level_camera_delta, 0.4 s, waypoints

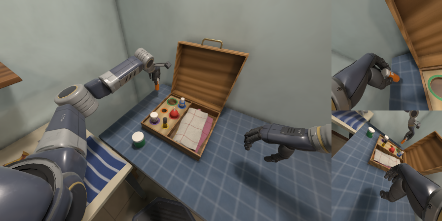R 301 370 168, 0 100 -1, -69 0 72, 41, tips 15 19 124, 21 75 125, 4 75 125, -13 75 122, -27 78 109. L -56 402 648, 2 99 12, -17 12 -98, 21, tips 16 -27 125, 22 -63 126, 4 -63 125, -12 -57 122, -27 -59 110. Base. Head 11 46. Camera 533, 0 72 69, 100 0 0

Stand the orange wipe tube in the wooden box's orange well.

R500500500500500500501t500500500i500500500m500500500r500500500l500500500 L541497351500521500485t501487496i499510497m500503498r500499500l500500500 B500500500
